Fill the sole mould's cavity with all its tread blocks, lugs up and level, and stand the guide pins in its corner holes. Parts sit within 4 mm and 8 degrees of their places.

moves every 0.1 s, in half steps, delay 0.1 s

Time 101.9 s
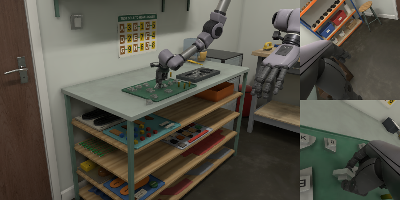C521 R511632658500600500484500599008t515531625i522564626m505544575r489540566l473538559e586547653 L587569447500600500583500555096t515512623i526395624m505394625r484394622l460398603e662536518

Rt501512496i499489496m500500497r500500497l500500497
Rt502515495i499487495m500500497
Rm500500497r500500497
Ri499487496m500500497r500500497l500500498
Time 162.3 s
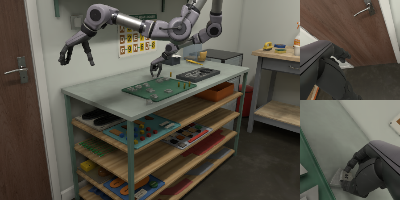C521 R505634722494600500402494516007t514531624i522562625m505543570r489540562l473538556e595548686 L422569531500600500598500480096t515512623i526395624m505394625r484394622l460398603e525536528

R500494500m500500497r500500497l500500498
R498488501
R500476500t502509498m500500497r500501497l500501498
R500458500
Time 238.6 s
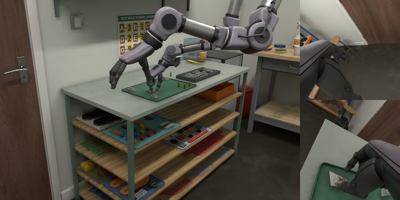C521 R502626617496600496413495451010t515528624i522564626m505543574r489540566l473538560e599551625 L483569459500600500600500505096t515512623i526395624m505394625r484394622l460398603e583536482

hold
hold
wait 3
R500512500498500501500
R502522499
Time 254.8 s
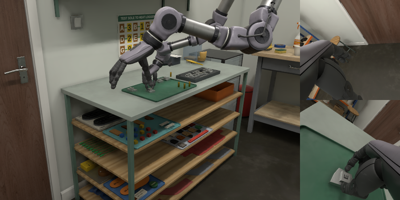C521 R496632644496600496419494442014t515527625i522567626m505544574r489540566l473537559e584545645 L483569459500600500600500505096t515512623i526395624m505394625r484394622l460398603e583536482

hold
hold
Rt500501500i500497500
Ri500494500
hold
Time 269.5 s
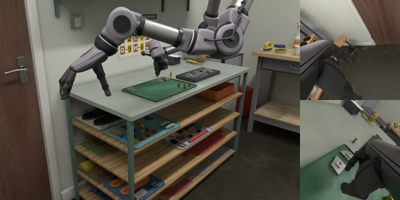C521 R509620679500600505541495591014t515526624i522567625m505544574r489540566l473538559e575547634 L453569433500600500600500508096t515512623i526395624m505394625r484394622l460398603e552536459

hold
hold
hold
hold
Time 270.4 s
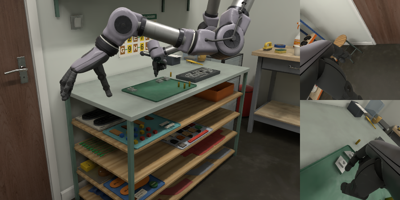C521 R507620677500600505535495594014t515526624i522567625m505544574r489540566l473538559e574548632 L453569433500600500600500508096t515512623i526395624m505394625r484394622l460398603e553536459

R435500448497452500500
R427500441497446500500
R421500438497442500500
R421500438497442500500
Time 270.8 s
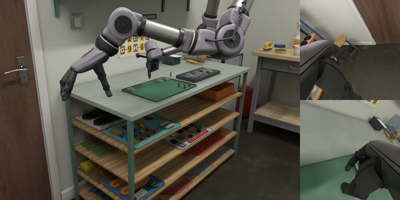C521 R494620667500600503503497600014t515526624i522567625m505544574r489540566l473538559e571549625 L453569433500600500600500508096t515512623i526395624m505394625r484394622l460398603e553536459

R427500441497444500500
R429500445497446500500
R437504451497454500500
R447508459497460500500
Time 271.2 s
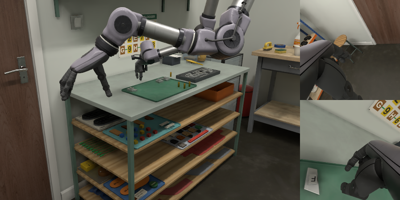C521 R478620654500600501463499593014t515526624i522567625m505544574r489540566l473538559e566550619 L453569433500600500600500508096t515512623i526395624m505394625r484394622l460398603e553536459

R459514467498468501500
R471522475498478501500
R486526486498488501500
R495524497
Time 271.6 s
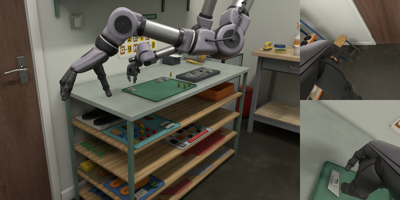C521 R469623647500600500443500582014t515526624i522567625m505544574r489540566l473538559e560550616 L453569433500600500600500508096t515512623i526395624m505394625r484394622l460398603e553536459

R501516502500500500500
hold
hold
hold
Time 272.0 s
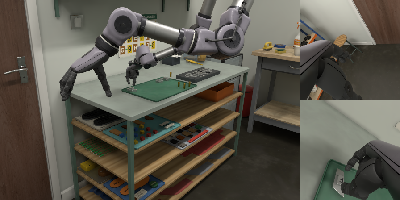C521 R469626647500600500442500581014t515526624i522567625m505544574r489540566l473538559e559549615 L453569433500600500600500508096t515512623i526395624m505394625r484394622l460398603e553536459

hold
hold
hold
R498500501
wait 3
R503512500
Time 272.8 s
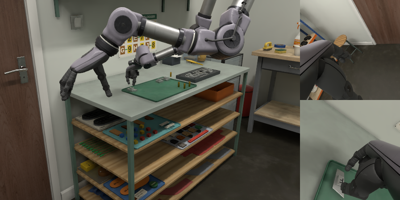C521 R468626647500600500442500581014t515526624i522567625m505544574r489540566l473538559e559549615 L453569433500600500600500508096t515512623i526395624m505394625r484394622l460398603e553536459

R504524499
R504528499
R502522499
R500518500
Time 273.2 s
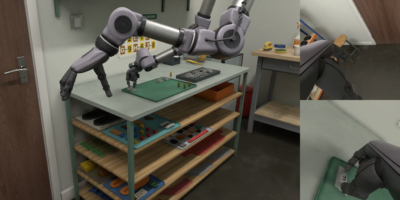C521 R469631647500600500442500581014t515526624i522567625m505544574r489540566l473538559e557549615 L453569433500600500600500508096t515512623i526395624m505394625r484394622l460398603e553536459

R498514501
R500508500
hold
Ri500500501
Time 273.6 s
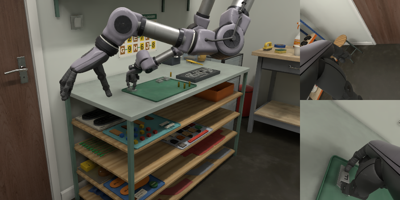C521 R469633647500600500442500581014t515526624i522566625m505544574r489540566l473538559e556548615 L453569433500600500600500508096t515512623i526395624m505394625r484394622l460398603e553536459

Rt500504500i499496500
hold
Ri499494500
Rt500499500
R503504500t501501500i500499500
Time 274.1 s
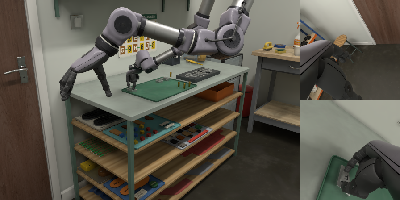C521 R469632647500600500442500581010t514529624i522563626m505544574r489540566l473538559e556549615 L453569433500600500600500508096t515512623i526395624m505394625r484394622l460398603e553536459

Rt501506499i500496498m500500499r500500499
Rt501511498i499492497m500500497r500500497l500500497
hold
Ri499491497m500500497r500500497
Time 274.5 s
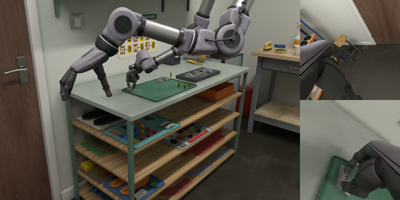C521 R469633647500600500442500581008t515529624i522562625m505544572r489540564l473538557e556549615 L453569433500600500600500508096t515512623i526395624m505394625r484394622l460398603e553536459

R503502500m500500497r500500497l500500498
R503500500m500500497l500500498
R503498500m500500497r500500497l500500498
R502494499
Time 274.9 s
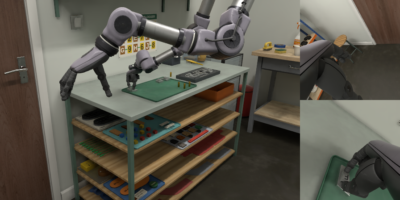C521 R469632647500600500442500581008t514530624i522561625m505544568r489540561l473538555e556549615 L453569433500600500600500508096t515512623i526395624m505394625r484394622l460398603e553536459

R500484500t502509497m500500497r500501497l500501498
R500468500
R498456501m500500497r500501498l500501498
R498450501
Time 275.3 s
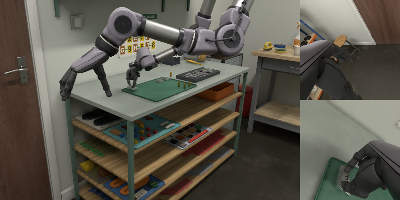C521 R469628647500600500442500581008t514530624i522561625m505544565r488541557l473539553e558549615 L453569433500600500600500508096t515512623i526395624m505394625r484394622l460398603e553536459

R500452500
R500468500t502509498m500501499r500501499l500501499
hold
hold
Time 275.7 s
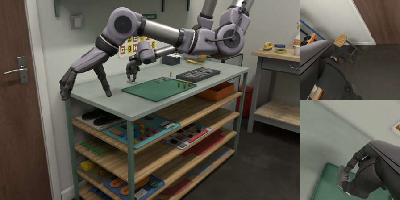C521 R469620647500600500442500581008t514530624i522561625m505545563r488542556l472540551e562550616 L453569433500600500600500508096t515512623i526395624m505394625r484394622l460398603e553536459

hold
B498497500
B494489499
B488477498
B481464497
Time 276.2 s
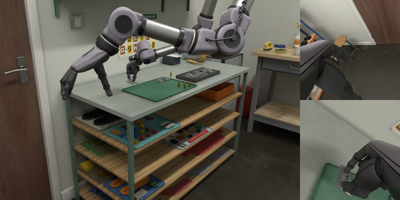C521 R470620648500600500442500581008t514530624i522561625m505545563r488543556l472540551e562550618 L453569434500600500600500508096t515512623i526395624m505394625r484394622l460398603e553536460

B476454497
B471447496
B469443496
B469443496
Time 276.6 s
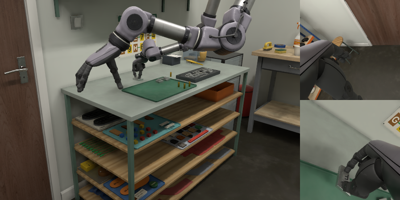C521 R478620668500600500442500582008t514530624i522561625m505545563r488543556l472540551e571550636 L460569454500600500600500507096t515512623i526395624m505394625r484394622l460398603e560536479

B470444496
B472448496
B476455497
B482466498
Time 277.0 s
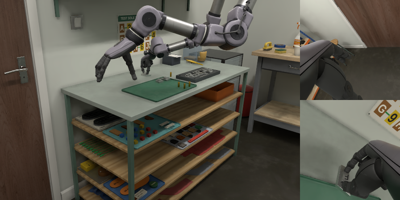C521 R491620693500600500443500582008t514530624i522561625m505545563r488543556l472540551e583550660 L470569480500600500600500506096t515512623i526395624m505394625r484394622l460398603e570536503

B488477499
B494489499
hold
hold
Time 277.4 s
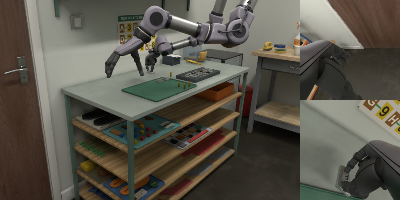C521 R496620705500600500444500583008t514530624i522561625m505545563r488543556l472540551e588550671 L475570492500600500600500505096t515512623i526395624m505394625r484394622l460398603e575536514

hold
hold
hold
hold
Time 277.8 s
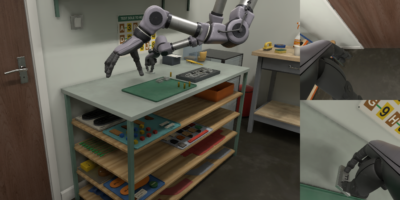C521 R496620704500600500444500583008t514530624i522561625m505545563r488543556l472540551e588550671 L474569491500600500600500505096t515512623i526395624m505394625r484394622l460398603e574536514

R504500502500488500500
R508498504500474500500
R518498509500458500500
R525498511500448500500
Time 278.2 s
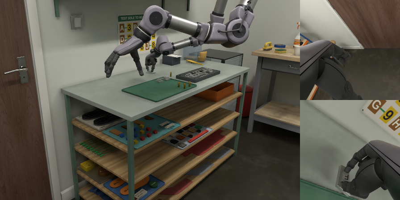C521 R497620705500600500435500576008t514530624i522561625m505545563r488543556l472540551e590550673 L474569491500600500600500505096t515512623i526395624m505394625r484394622l460398603e575536514

R536498514501440502500
R544496518501436502500
R555496522503430500500
R558494525503430500500
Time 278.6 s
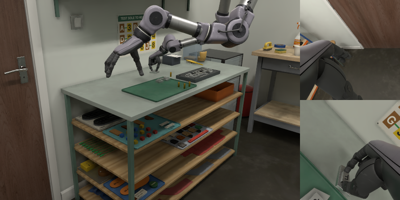C521 R505619708500600501409499541008t514530624i522561625m505545563r488543556l472540551e602549682 L474569491500600500600500505096t515512623i526395624m505394625r484394622l460398603e575536514

R563494525500430500500t503509498
R566494528500430500500
R573494530500430500500
R574494532498432501500
